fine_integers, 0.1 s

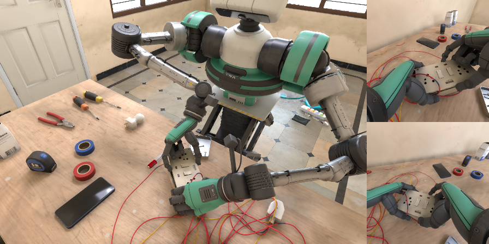R 469 49 69, 30 48 -82, 82 -57 -3, 47, tips 16 5 123, 15 89 121, 6 45 63, -10 42 56, -22 42 51. L 505 96 26, -30 -48 -83, -84 54 -1, 69, tips 18 -4 124, 21 -87 125, 4 -88 125, -13 -88 122, -28 -90 109. Camera 804 295 562, -62 -47 -63, -61 79 1
46867,4925,6920,-24365,-12507,-7363,4661,1563,520,12343,1516,8866,12085,639,4497,6300,-1039,4212,5605,-2172,4171,5112,50508,9575,2618,12423,-22754,3990,6883,1821,-376,12445,2131,-8747,12535,413,-8772,12508,-1267,-8807,12171,-2830,-9024,10893

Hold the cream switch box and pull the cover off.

46072,3432,7189,-24189,-12707,-7431,3124,1687,3165,11939,1710,6158,11589,641,4499,6291,-1067,4238,5592,-2138,4168,5093,50430,9692,2280,12448,-22649,3915,5430,1918,-5500,11233,2017,-5533,12031,435,-7070,12214,-1221,-8217,12163,-2758,-8831,10957
